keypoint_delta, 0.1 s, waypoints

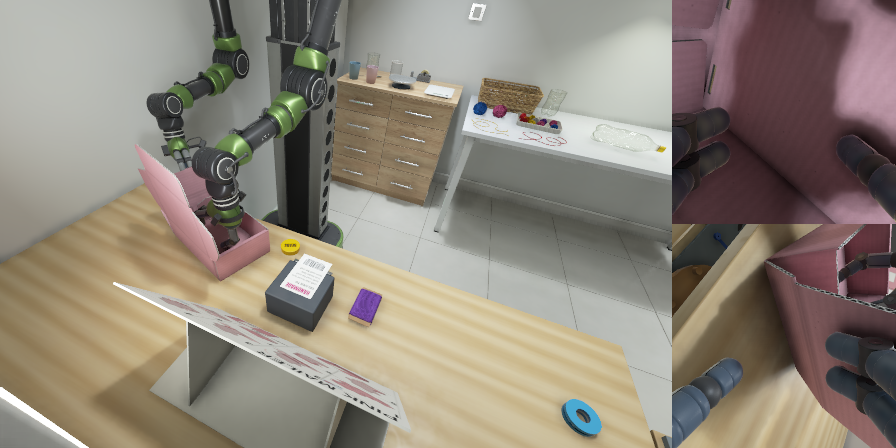R -415 537 812, 43 57 -70, 30 -82 -48, 51, tips 0 -34 146, 12 33 147, -12 33 147. L -297 579 621, -50 85 19, 78 53 -33, 65, tips 0 41 145, 12 -41 147, -12 -41 147. Base. Camera 619, 5 64 77, 100 -7 0

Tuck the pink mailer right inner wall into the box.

R507493485513488494510492505t500500500i500500500m500500500 L502516502515512497477480511t500525499i500500500m500500500 B500500500
